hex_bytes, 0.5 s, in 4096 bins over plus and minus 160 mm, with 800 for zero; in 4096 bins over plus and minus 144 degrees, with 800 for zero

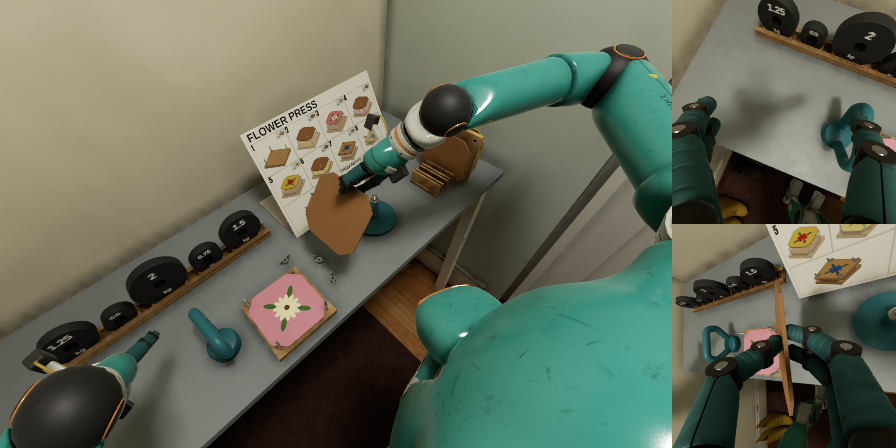R -7 437 442, -64 76 13, 67 45 59, 0, tips 0 -8 145, 12 7 146, -12 7 146. L -367 482 105, -51 82 27, 48 1 88, 126, tips 0 75 145, 12 -74 147, -12 -74 147. Base. Camera 1483, -5 78 63, 100 7 0

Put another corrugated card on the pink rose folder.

57639AB8886E7F6843FFF800800800800800800800800800800800800800800800000800800800800800800800800800800800800
